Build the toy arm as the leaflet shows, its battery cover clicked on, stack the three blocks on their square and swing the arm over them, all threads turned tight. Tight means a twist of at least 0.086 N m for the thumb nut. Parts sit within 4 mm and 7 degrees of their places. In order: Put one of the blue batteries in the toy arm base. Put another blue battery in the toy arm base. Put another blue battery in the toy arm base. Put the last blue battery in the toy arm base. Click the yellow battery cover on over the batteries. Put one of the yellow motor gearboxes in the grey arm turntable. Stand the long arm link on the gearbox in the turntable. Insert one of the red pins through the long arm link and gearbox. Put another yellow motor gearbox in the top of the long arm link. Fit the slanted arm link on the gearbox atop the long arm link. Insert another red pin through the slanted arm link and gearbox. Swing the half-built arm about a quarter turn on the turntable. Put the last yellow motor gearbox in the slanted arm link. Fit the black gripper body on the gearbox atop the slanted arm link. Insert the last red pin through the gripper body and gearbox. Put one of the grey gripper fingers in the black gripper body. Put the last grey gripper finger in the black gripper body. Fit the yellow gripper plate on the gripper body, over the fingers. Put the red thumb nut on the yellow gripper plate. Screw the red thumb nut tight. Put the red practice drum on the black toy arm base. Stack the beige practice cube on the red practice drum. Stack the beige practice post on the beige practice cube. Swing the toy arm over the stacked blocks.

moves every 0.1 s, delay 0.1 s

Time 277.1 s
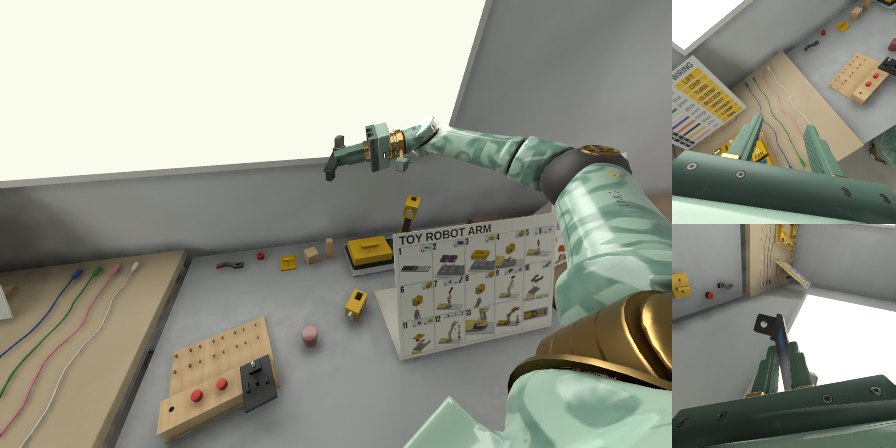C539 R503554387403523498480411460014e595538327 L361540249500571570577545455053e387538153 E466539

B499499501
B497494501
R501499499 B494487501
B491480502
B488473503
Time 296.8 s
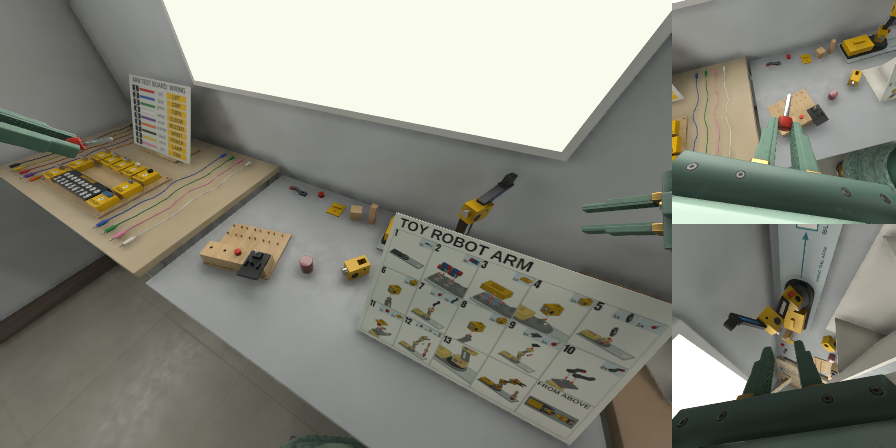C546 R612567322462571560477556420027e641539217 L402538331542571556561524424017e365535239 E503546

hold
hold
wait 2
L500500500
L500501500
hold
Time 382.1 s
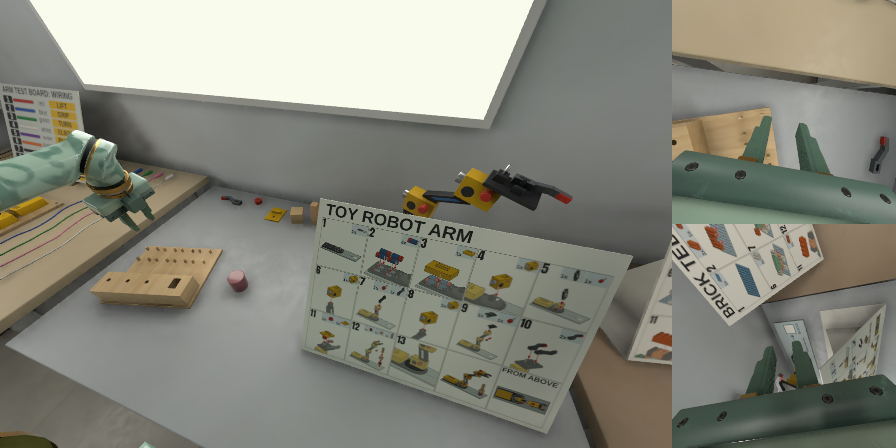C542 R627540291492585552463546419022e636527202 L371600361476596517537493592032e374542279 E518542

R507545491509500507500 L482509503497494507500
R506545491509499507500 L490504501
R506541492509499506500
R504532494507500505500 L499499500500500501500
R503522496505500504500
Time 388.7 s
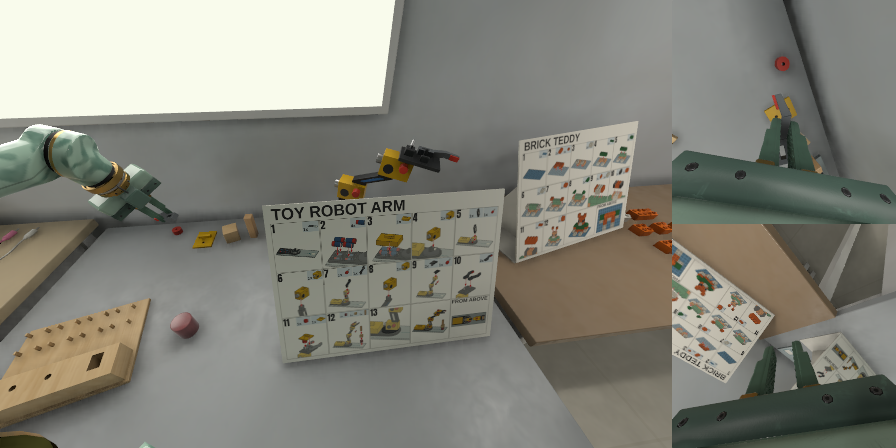C542 R632568286480571568456555429022e632540178 L397589359515592537550461577010e370536269 E518542

L543473491507510486500
L543473491507509486500e497502492
L542474491507509486500e498502493
L540475491507510487500
L534478492506508489500
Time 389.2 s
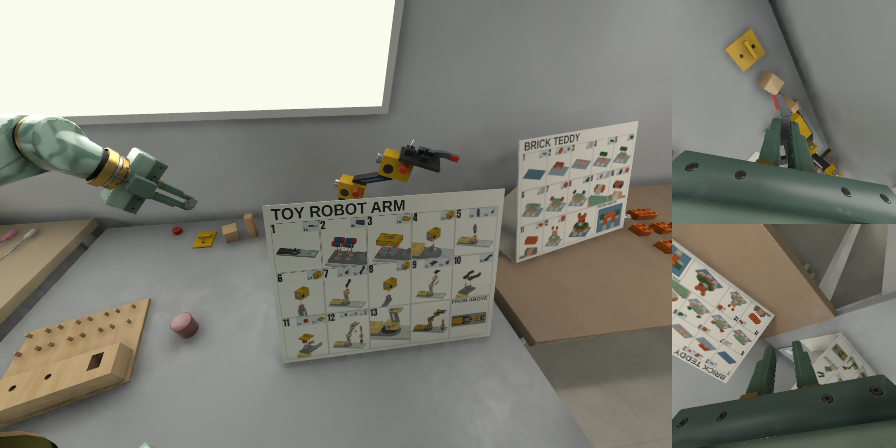C542 R632568286480571568456555429022e632540177 L420575354543580543550440562010e368535263 E518542

L526483494504506491500
L516489496503504494500
hold
hold
L500499500
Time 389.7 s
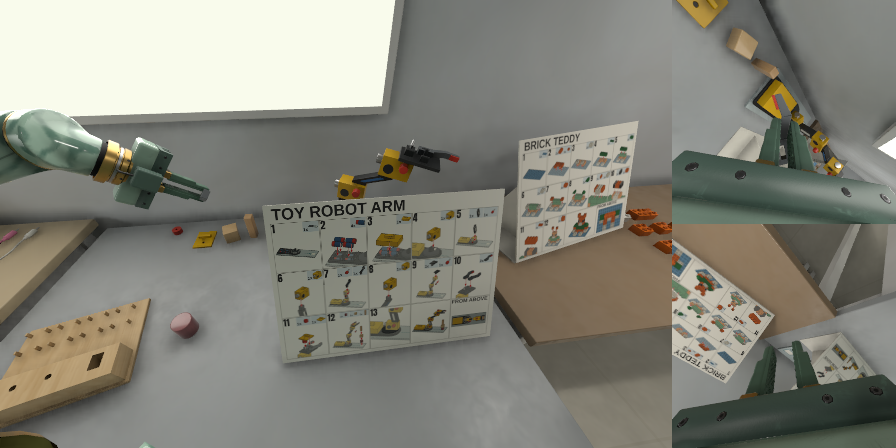C542 R632568286480571568456555429022e632540177 L431568351557570543547429552010e368535262 E518542

hold
B502497499
B506487498
B512474498
B517464497
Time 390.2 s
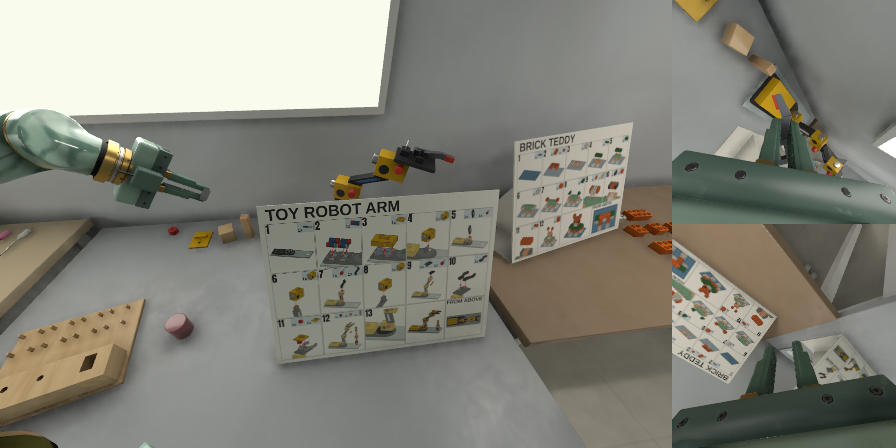C542 R632568286481571568456555429022e631540177 L432568351557570543547429552010e367535262 E518542

B520458496
B521458496
B519463497
B514472497
B507484498
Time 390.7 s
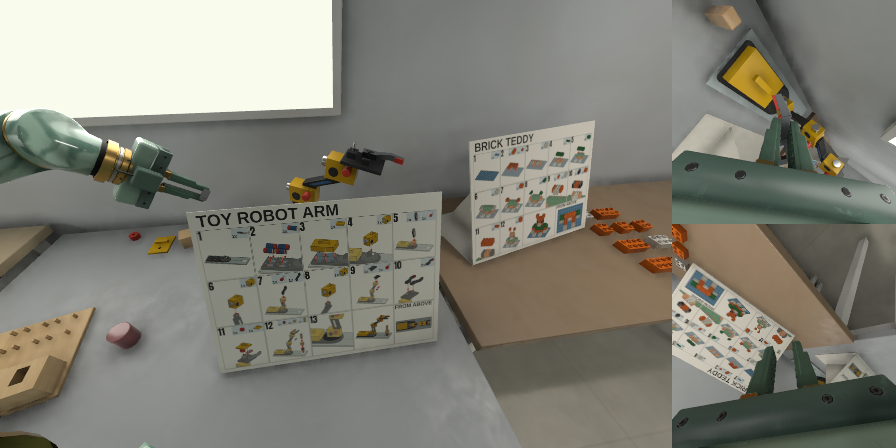C542 R632568286480571568456555429022e629540177 L431568351557570543547429552010e366535262 E518542

hold
hold
hold
hold
hold
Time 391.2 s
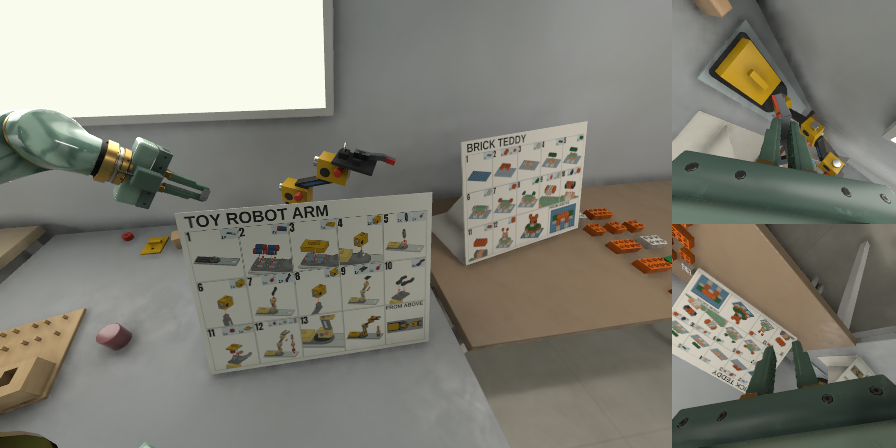C542 R632568286480571568456555429022e632540177 L431568351557570543547429552010e368535263 E518542

hold
hold
hold
L503489499502506504500
L506479498505514508500
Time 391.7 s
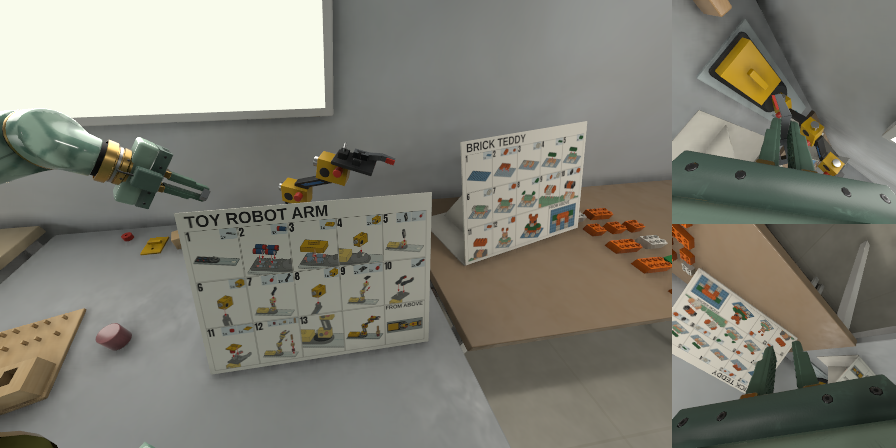C542 R632568286480571568456555429022e632540178 L432567351557570543548429552010e368535263 E518542

L508471498507519511500
L510466498508522512500
L510464498509523513500
L510463498509524513500
L510464498508524513500
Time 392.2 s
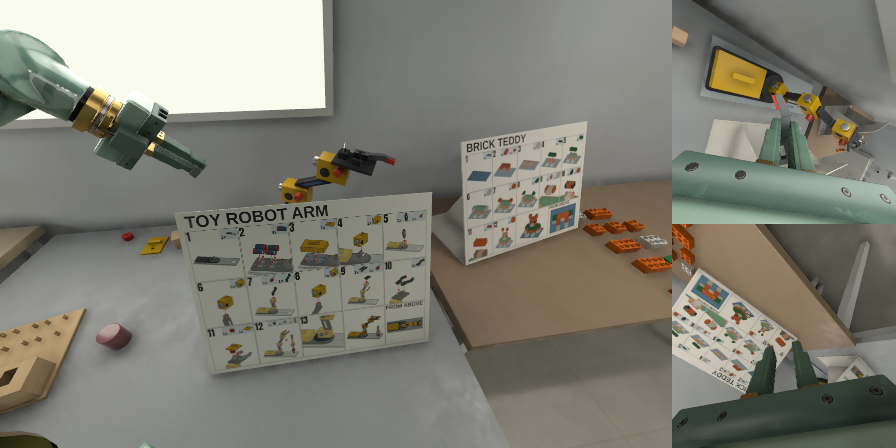C542 R632568286480571568456555429022e632540177 L436550350555577532577438517010e372536274 E518542

L511464499509524514500
L513468499509523514500
L515471498509524513500
L518475498508525512500
L522479498507525511500
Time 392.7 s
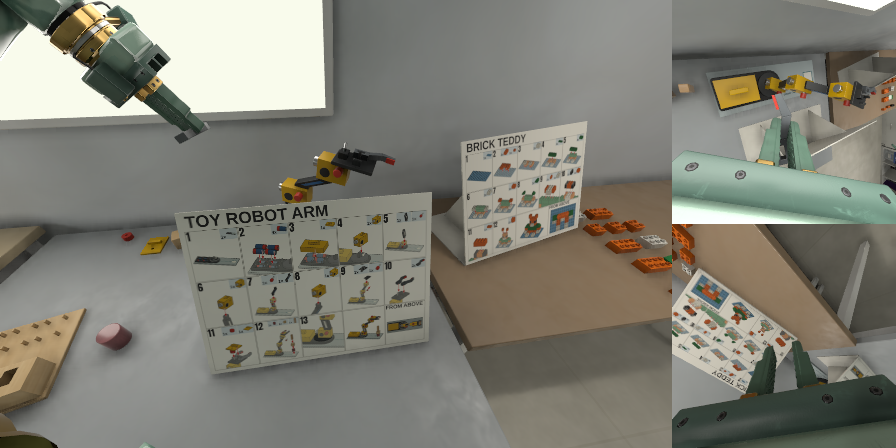C542 R632568286480571568456555429022e632540177 L443532349547586522587461469010e383533292 E518542

L526484498506526509500
L530488497505527507500
L533493496505528506500
L535497497504527505500
L536499497504527505500
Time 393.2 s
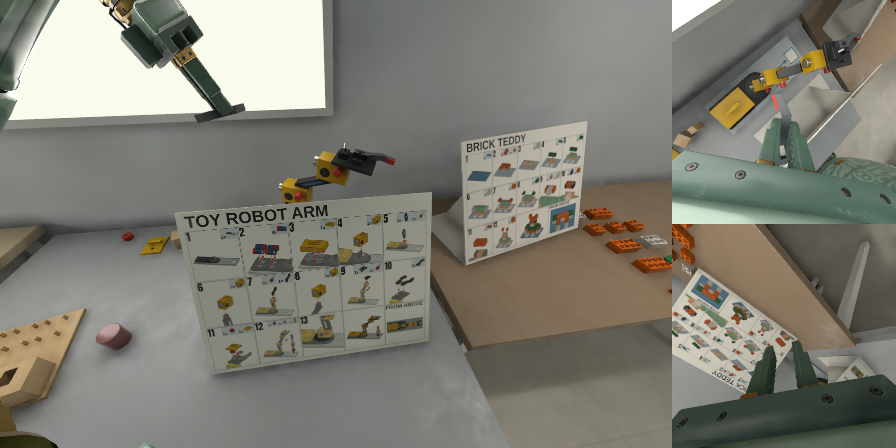C542 R632568286480571568456555429022e632540177 L460526348541591509564479426010e396523303 E518542

L537500497504528505500
L537500497504527505500
L536500497504527505500
L536500497504528505500
L535501497504528506500
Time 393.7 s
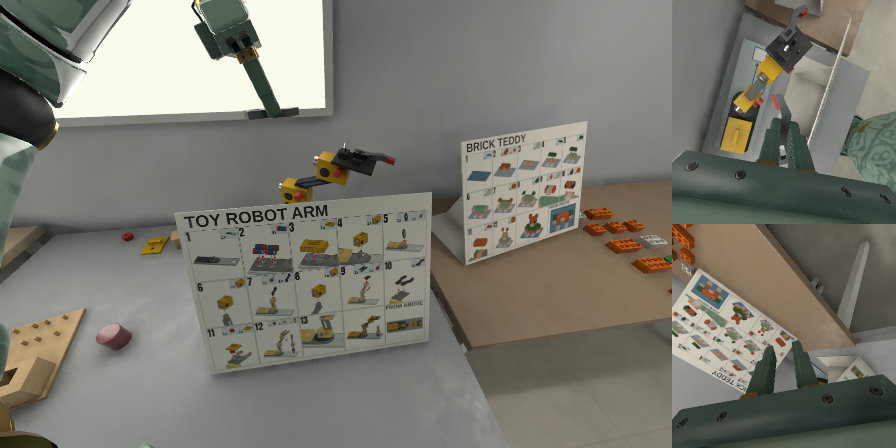C542 R632568286480571568456555429022e632540177 L480526346531595495519489402010e413515311 E518542

L532502498504527506500
L531504498504527505500
L532508498503528503500
L534513497501528502500
L531519497500527502500
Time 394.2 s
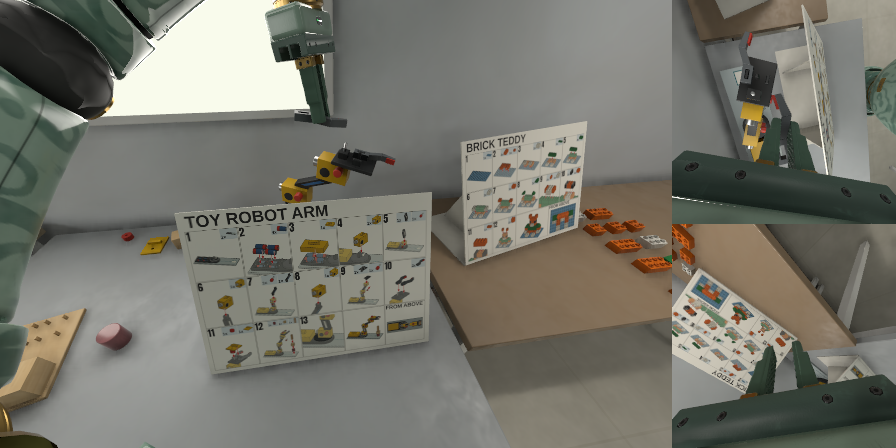C542 R632568286480571568456555429022e632540178 L499529346518598488466494406010e434507314 E518542

L526521498499525501500
L518518498499520500500
L512513498499514500500
L506507499500508500500
hold
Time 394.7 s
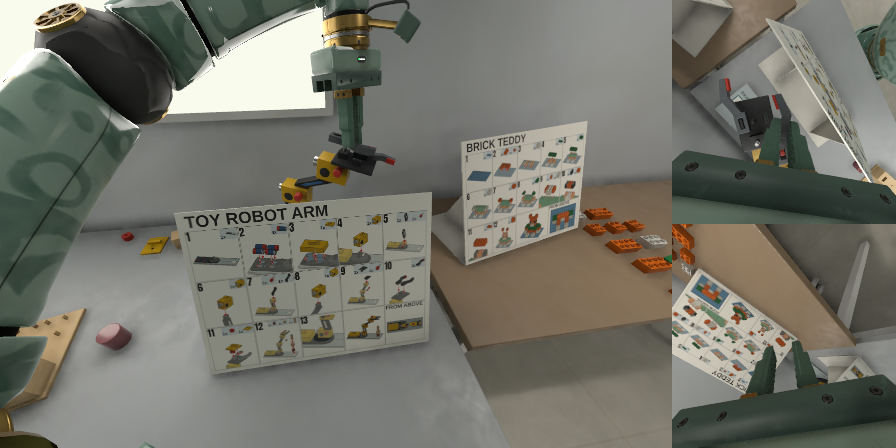C542 R632568286480571568456555429022e632540177 L510539345510598481434492425010e449508315 E518542

hold
hold
hold
L511503500
L521507500500499499500
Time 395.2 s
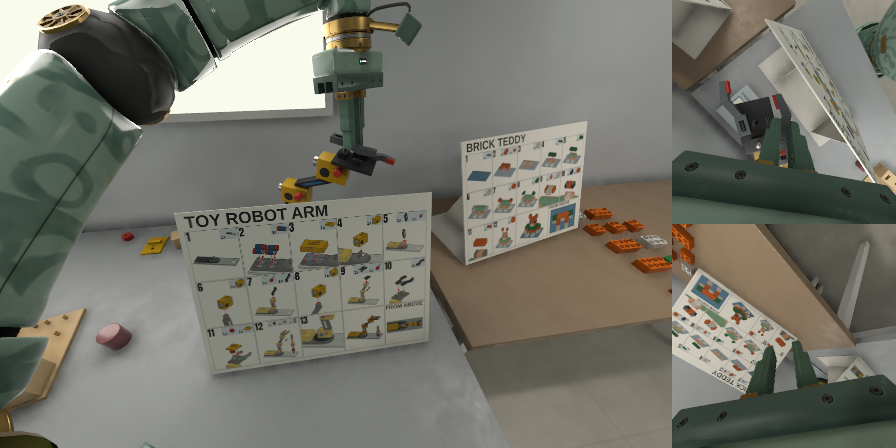C542 R632568286480571568456555429022e632540177 L510539345510598481434492425010e449508315 E518542

L522511500
L517512501
L509511500500499499500
L502510500
L498509500
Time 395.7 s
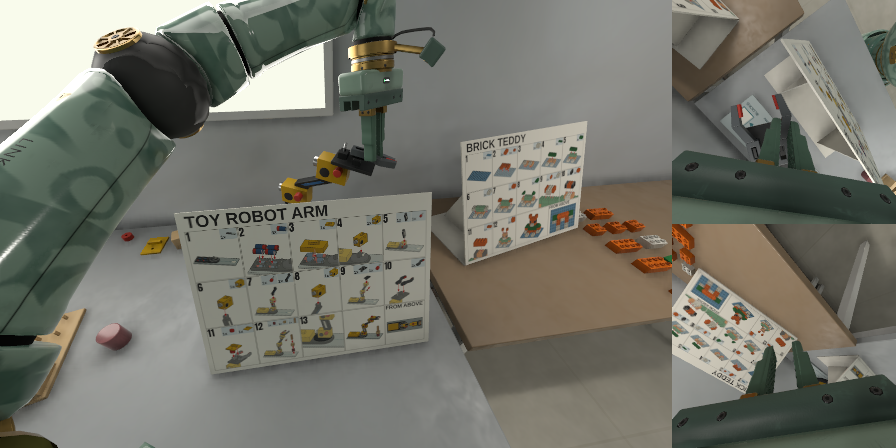C542 R632568286480571568456555429022e632540177 L519545345511598481435493425010e457512315 E518542

L497508500
L498505500
hold
L500499499
hold
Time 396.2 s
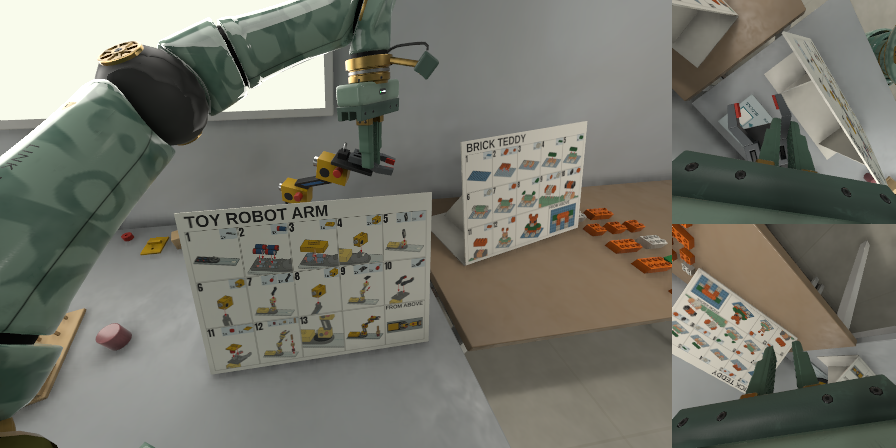C542 R632568286480571568456555429022e632540177 L519548346511598481435493424010e455514317 E518542

hold
hold
L499503500
L499506500
hold
L499501499
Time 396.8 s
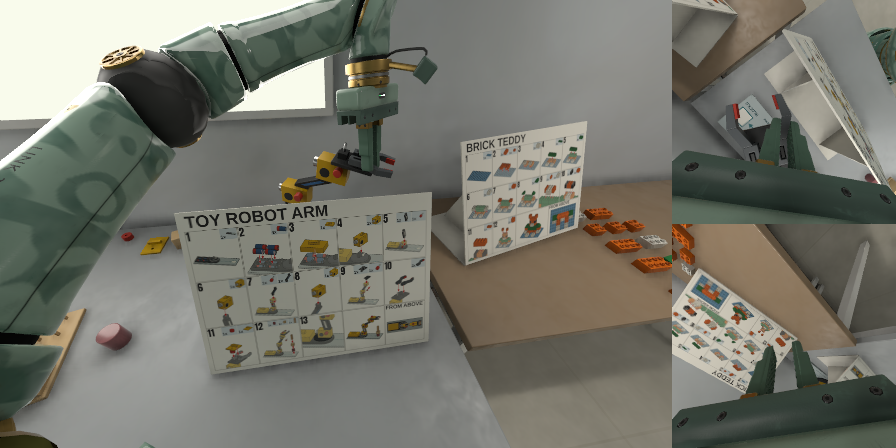C542 R632568286480571568456555429022e632540177 L519550346511598481435493425010e455515317 E518542

hold
hold
L499501500
L499502500
hold
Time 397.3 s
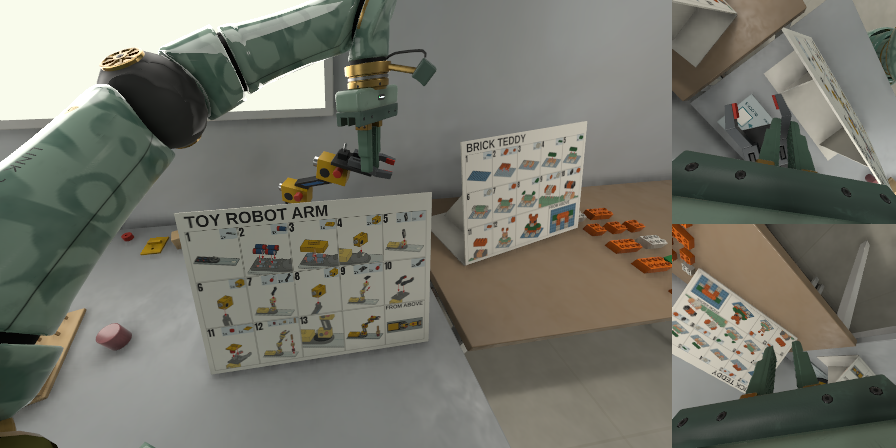C542 R632568286480571568456555429022e632540178 L518550346511598481435493425010e454516317 E518542

hold
L499501500500500500512
hold
hold
hold
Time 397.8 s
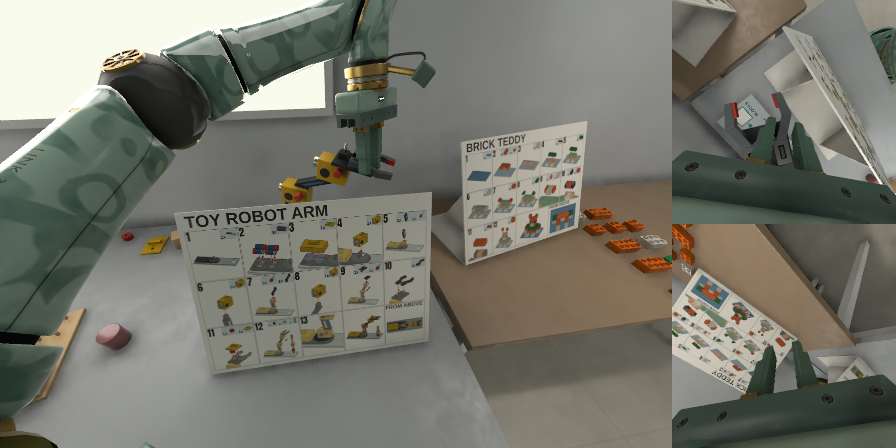C542 R632568286480571568456555429022e632540177 L518551346511598481435493425022e454516317 E518542

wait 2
L498486501
L496472502
L493462495
L488461487
L476469485501496500500
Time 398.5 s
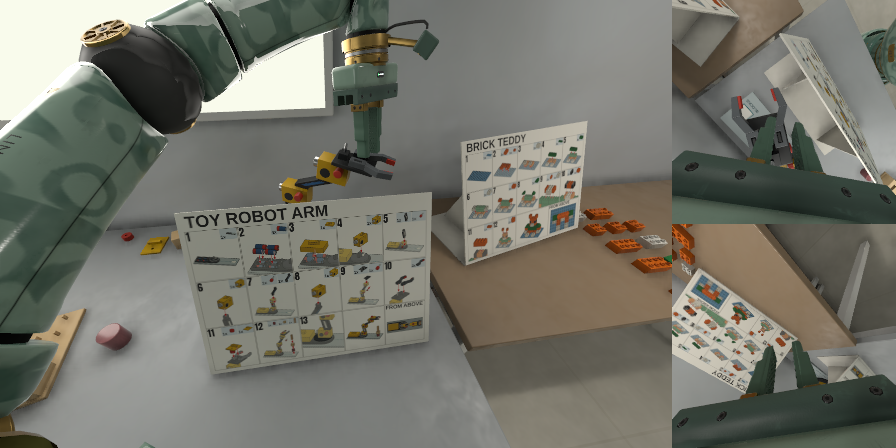C542 R632568286480571568456555429022e632540177 L517541345511598481435493425022e455509315 E518542

L465483486502490501500e458497502
L458500493502482502500
L454514499502476503500
L452522502503474503500
L450526503503474503500
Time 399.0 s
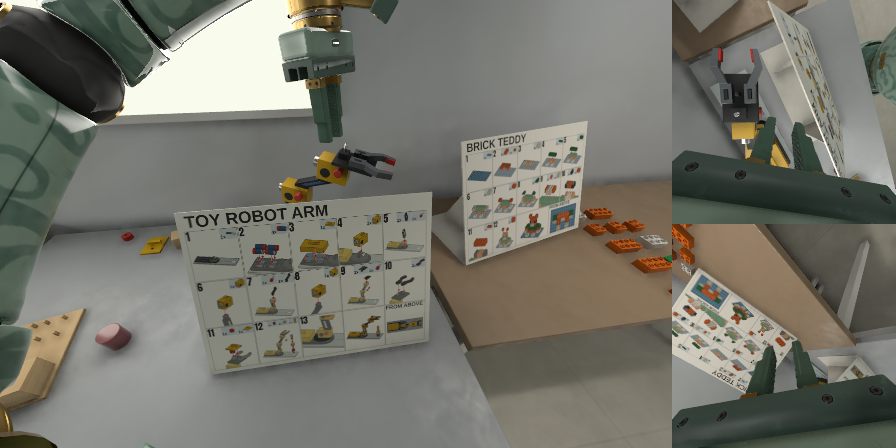C542 R632568286480571568456555429022e632540177 L498535340513598488456495411022e433509315 E518542

L450526503503475503500
L452526503502476503500
L451526503502475503500
L451526504503475504500
L450526503503476504500
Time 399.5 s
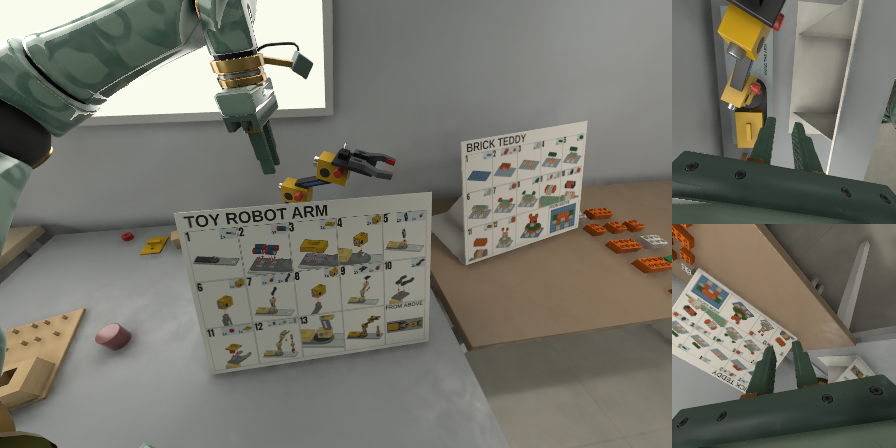C542 R632568286480571568456555429022e632540177 L471549342511599499503499400022e406521309 E518542

L451525503503476503500
L451525503503476503500
L450525503503476502500
L451525503504476500500
L452525503504475498500
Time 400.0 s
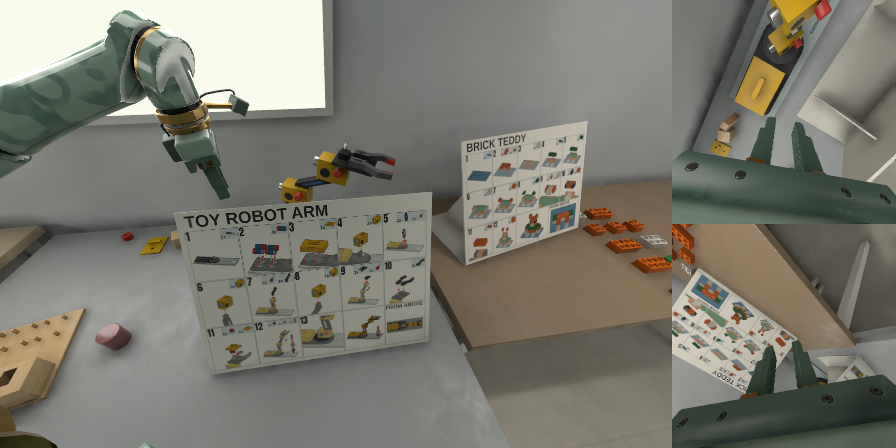C542 R632568286480571568456555429022e632540177 L443564344504600509548506412022e387531297 E518542

L453524503505476497500
L452524504505476497500
L451525503505476497500
L452525503505477497500
L452525503506476496500
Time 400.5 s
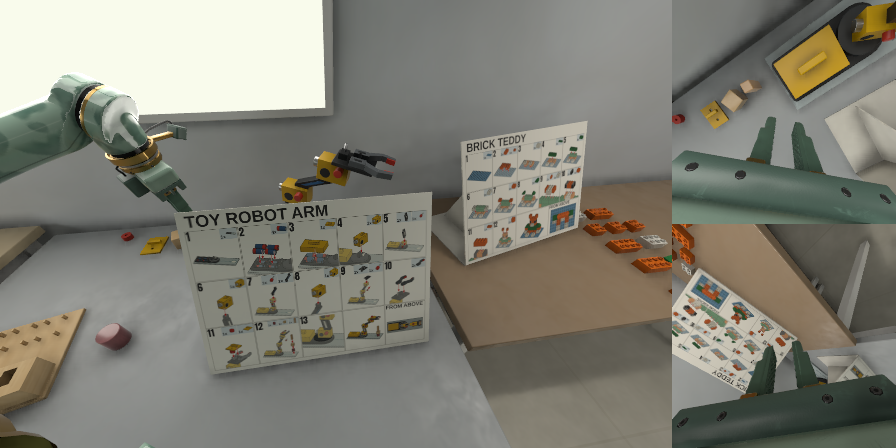C542 R632568286480571568456555429022e632540177 L417578346503598519583508444022e374538278 E518542

L451525504506476496500
L451524504505476497500
L452524503505476497500
L453524503505477497500
L455522503505479497500
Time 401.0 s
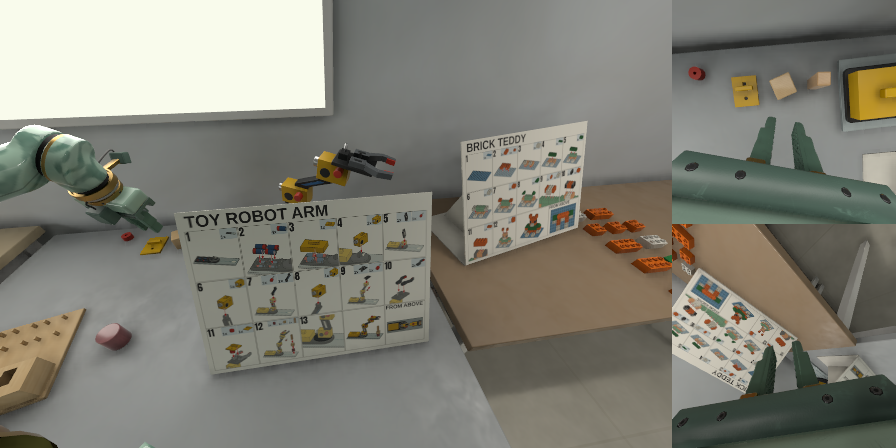C542 R632568286480571568456555429022e632540177 L390592348499596529599505488022e368538263 E518542

L464518502504483498500
L475513502503487499500
L488506501502493499500
L496501500
hold
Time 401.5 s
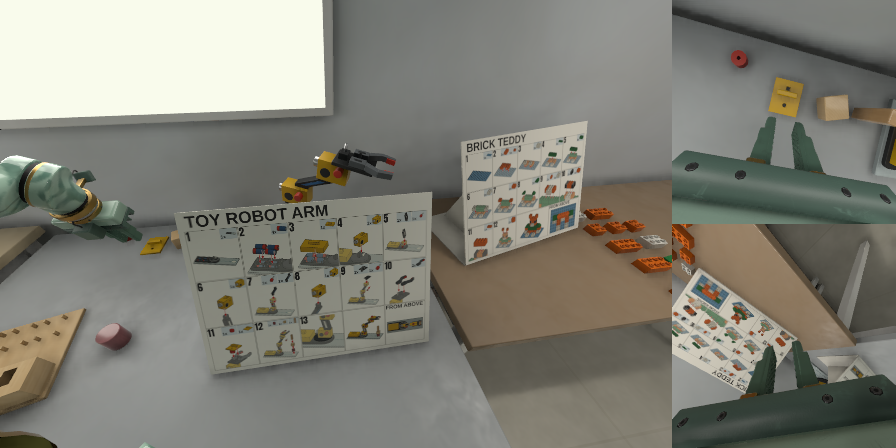C542 R632568286480571568456555429022e632540177 L373601349494594534599501517022e367538260 E518542

hold
hold
hold
L500500500500500500536
hold
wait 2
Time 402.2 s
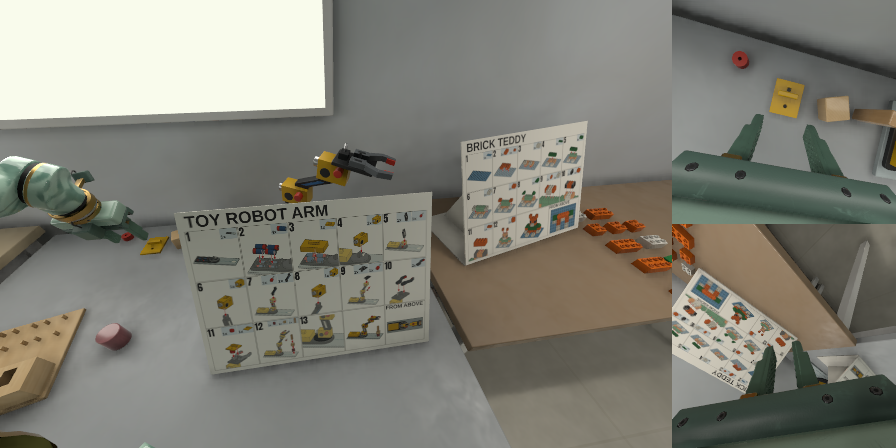C542 R632568286480571568456555429022e632540177 L373601349494594534599501517058e367538260 E518542

L500504504
L499512512500501500500
L498519518
L498521519501502500500
L498519516
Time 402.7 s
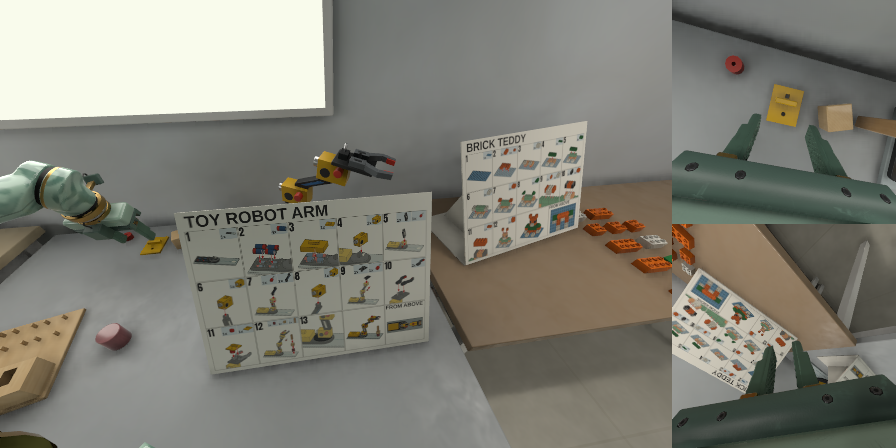C542 R632568286480571568456555429022e632540177 L372605353494594534599500516058e369539265 E518542

L498517512
L498515509
L499513506500500500500
L500510503
hold
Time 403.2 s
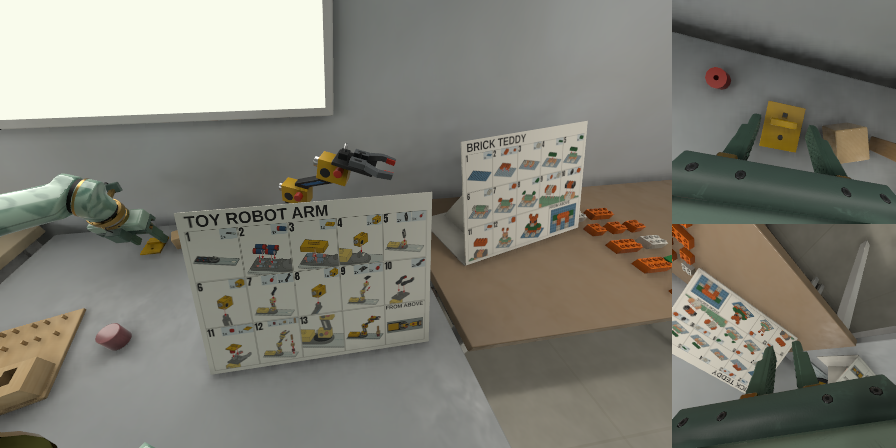C542 R632568286480571568456555429022e632540177 L371615361495594534599500514058e371541273 E518542

L500500500
hold
hold
L500500500500500500460
L500500500500500500460
L500499499500500500460
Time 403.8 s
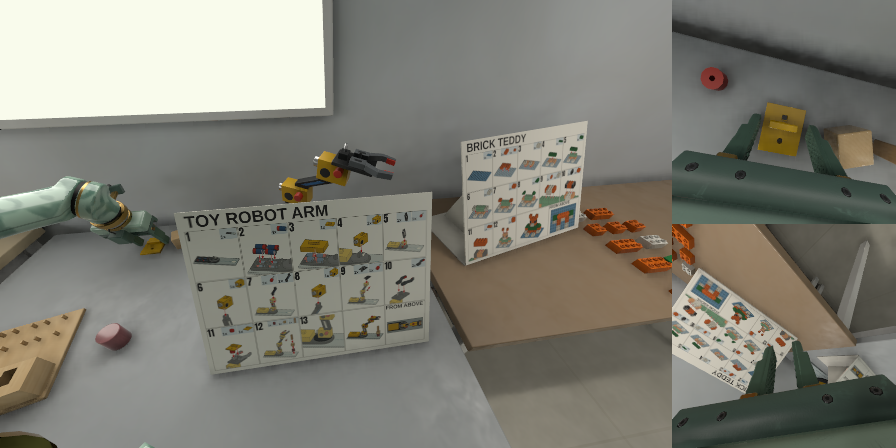C542 R632568286480571568456555429022e632540177 L371617361495594534599500514049e372541274 E518542

L500499499500500500490
L500493500500500500490
L502483500500500500490
L511474498501502497500
L525471496503504492500
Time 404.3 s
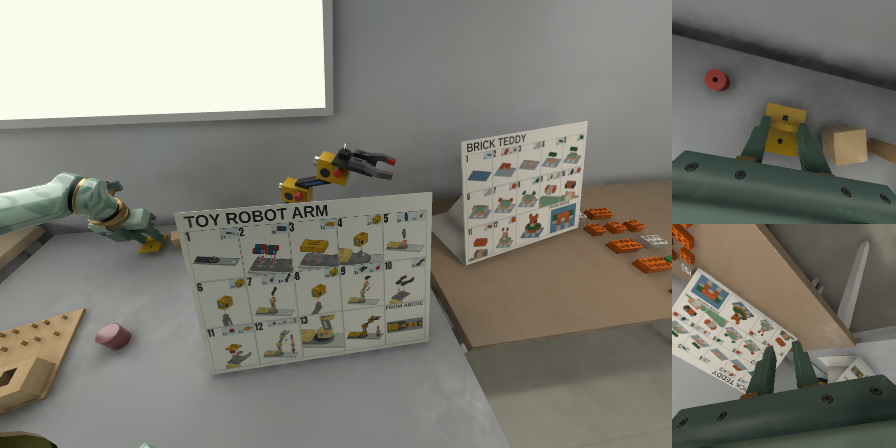C542 R632568286480571568456555429022e632540177 L372613361495594534599500514035e371541273 E518542

L537470494504506489500
L543469493504507488500
Re500499500 L546468492503507487500e496501488
L548468492504507486500
L549468492504507486500
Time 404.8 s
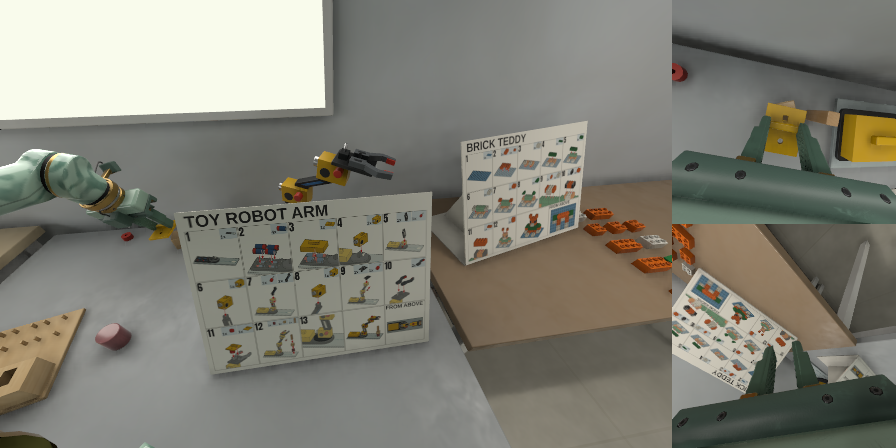C542 R632568285480571568456555429022e632540177 L391596358516590540598481503035e369539265 E518542

L548467492504508486500
L547466492504508486500
L548465492504508486500
L546463492504508487500
L542460493504508487500
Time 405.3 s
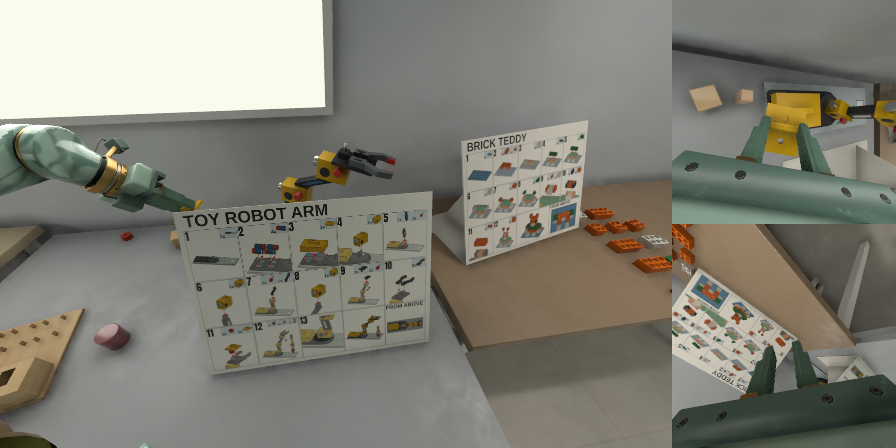C542 R632567285480571568456555429022e632539177 L417578354543579543590458488035e368538262 E518542

L536456494505511492500
L528454495505516503500
L521452496505519511500
L515449498505520514500e515489537
Re500498500 L512448499505520514500e518482537
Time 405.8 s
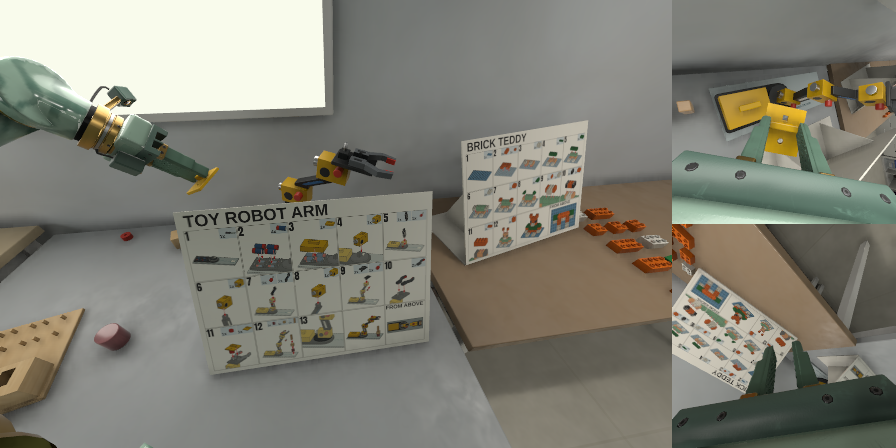C542 R632567285480571568456555429022e632539177 L435554350555575537582458462035e371537271 E518542

L511448499505520513500
L514451500505520514500
Re500502500 L520454500505522516500e531466534
L529461500505523515500
L539470498504525513500
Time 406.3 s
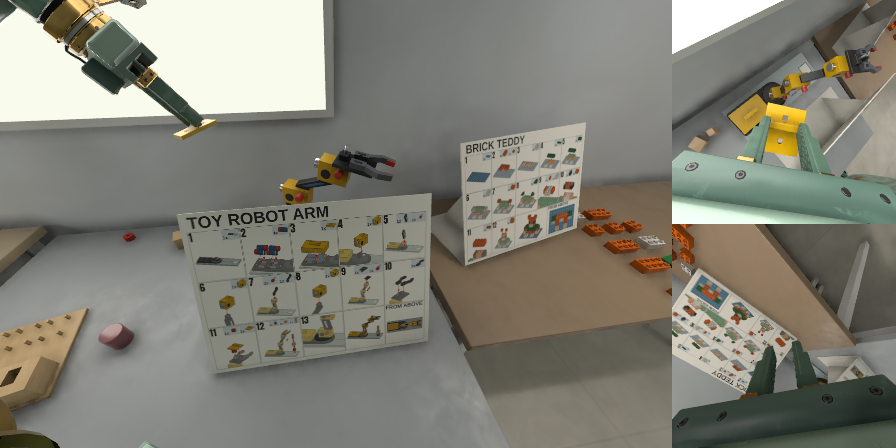C542 R632569286480571568456555429022e632541178 L443529351545586524568484429035e384525291 E518542

L547483499502525511500
L551493500502524509500
L552499499502523508500
L551500499502522508500
L550502499501523509500
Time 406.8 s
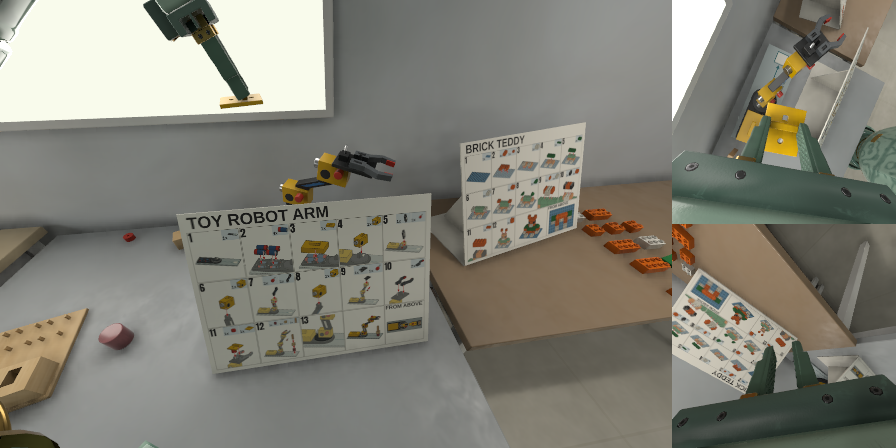C542 R632569286480571568456555429022e632541178 L469520350534594509530499405035e406510305 E518542

L549506499501524509500
L547513499501524508500
L541522500500521506500
L533525500499518504500
L522522499499513502500
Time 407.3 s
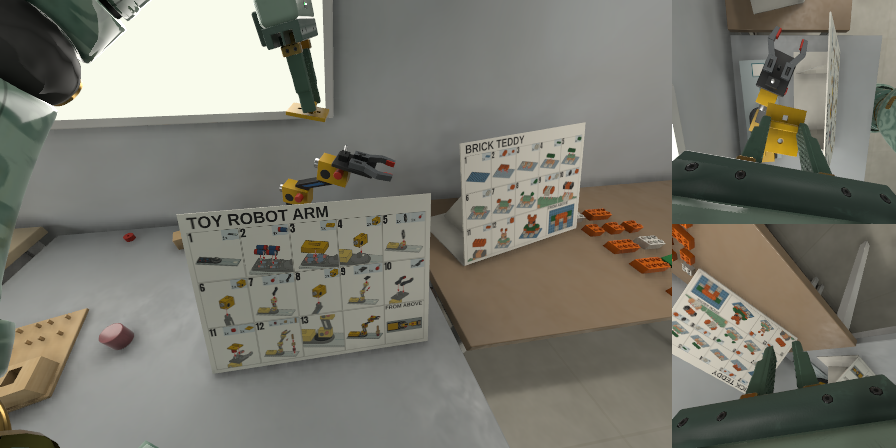C542 R632569286480571568456555429022e632541178 L493525350521598499490501401035e432503312 E518542

L512514499500508501500
L504506499500504501500
hold
hold
hold
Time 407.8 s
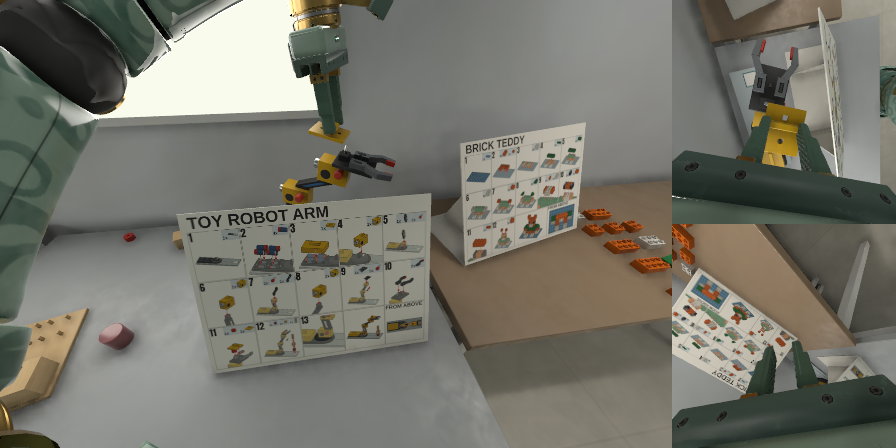C542 R632569286480571568456555429022e632541178 L501533350516599494472499404035e438505314 E518542

hold
L511503504
L523507508501500499500
L528510509
L524511509501500499500
L513511505
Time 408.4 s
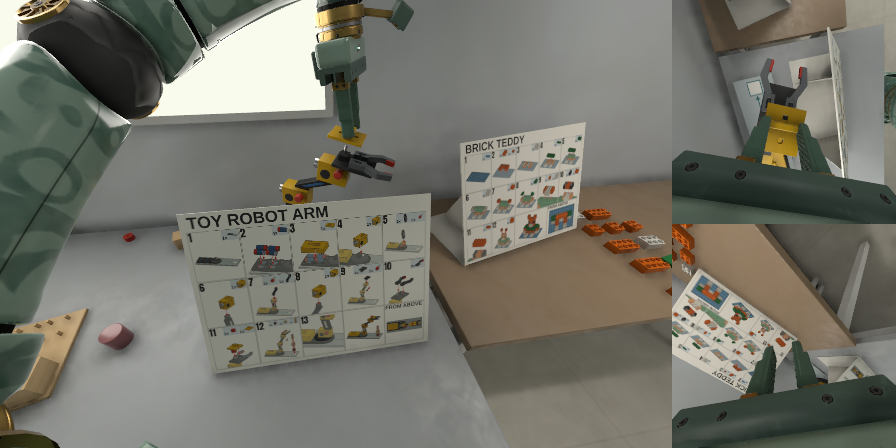C542 R632569286480571568456555429022e632541178 L511536354517598495472499404035e447507314 E518542

L503512502
L498511500
L498509500
L499505499
hold
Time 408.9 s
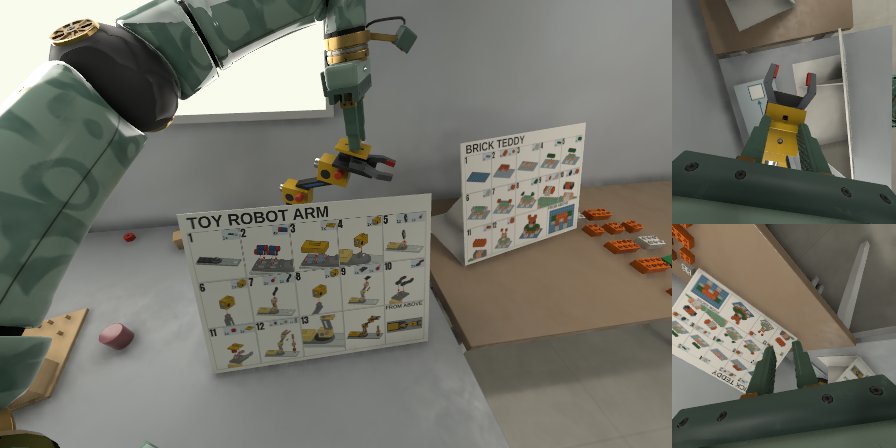C542 R632569286480571568456555429022e632541178 L513542355517598495472500404035e448511316 E518542

hold
hold
L499502500
L499505500
L498507500
L498506500
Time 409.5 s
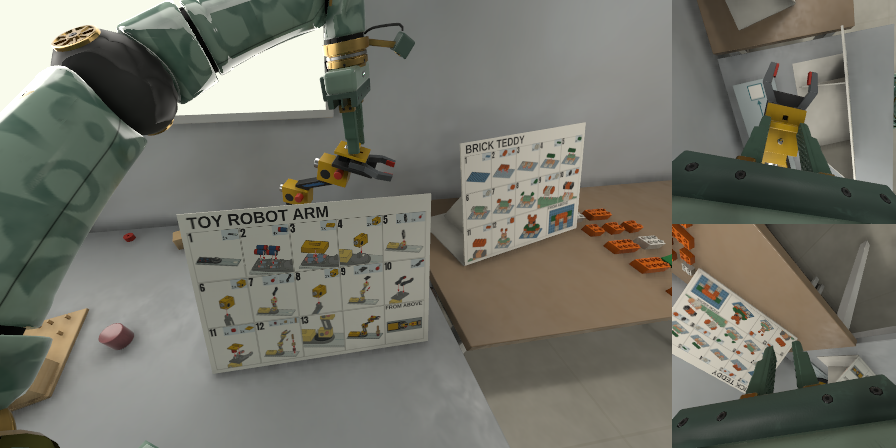C542 R632569286480571568456555429022e632541178 L512544355517598495472500404035e448512316 E518542

L499503500
hold
hold
L499500499500500500515
hold
hold
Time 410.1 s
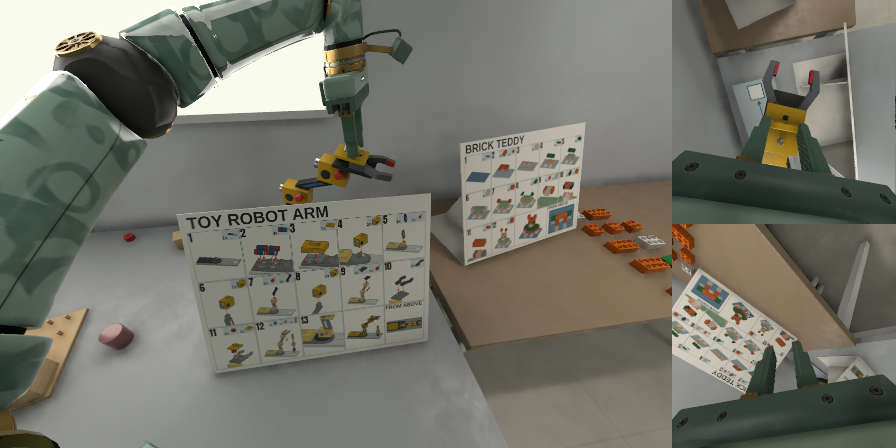C542 R632569286480571568456555429022e632541178 L512546355518598495472500404046e446513317 E518542

hold
hold
hold
L497486501
L492475501
L479482501501501502500
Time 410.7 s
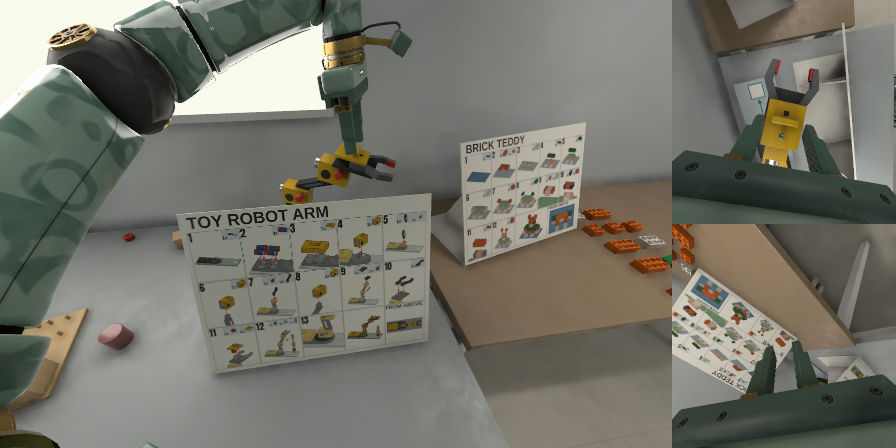C542 R632569286480571568456555429022e632541178 L511542355518598495472500404050e447511316 E518542

L465497502502501504500
L454510504502502504500
L449517503502502505500
L448520502502502505500
L448520502502502505500
